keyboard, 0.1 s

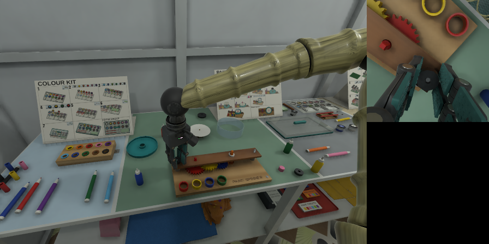R -24 430 417, 0 100 0, -84 0 -54, 26. Base. Camera 1304, 0 54 84, 100 0 0

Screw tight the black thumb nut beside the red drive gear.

> e12 x6
